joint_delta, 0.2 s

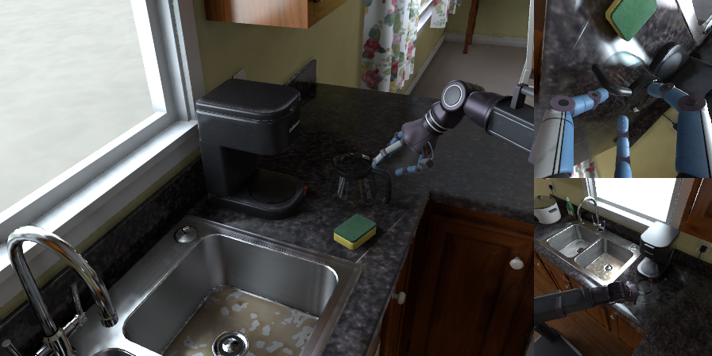R joints -52 88 88 22 -61 -41, 440 628 1070, 4 59 -81, 5 81 59, 58, tips 0 -32 146, 41 24 147, -27 16 147. Torso joints 789. Camera -589 401 1705, 73 41 -55, 46 -89 -6

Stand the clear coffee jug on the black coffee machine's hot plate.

R500500500499500499493t500501500i490494500m499500500
